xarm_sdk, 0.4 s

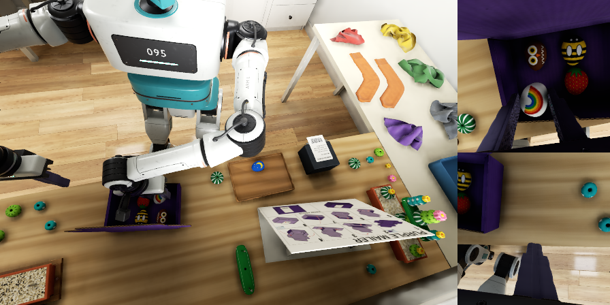R 435 -291 131, -2 17 -98, 9 -98 -17, 0. L 448 -1 91, -2 16 -99, 10 -98 -16, 44. Base. Camera 589 163 819, -41 8 -91, -5 99 11
right.set_servo_cartesian([435.0, -290.5, 131.2, -170.0, 0.3, 5.5])
right.set_gripper_position(0)
left.set_servo_cartesian([447.9, -0.6, 91.0, -170.5, 0.2, 5.9])
left.set_gripper_position(293)
base.move(0.0, 0.0, 0.0)

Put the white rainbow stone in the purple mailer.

right.set_servo_cartesian([434.8, -290.1, 131.3, -169.9, 0.3, 5.5])
right.set_gripper_position(2)
left.set_servo_cartesian([449.8, -2.9, 33.0, -170.9, -0.1, 5.7])
left.set_gripper_position(227)
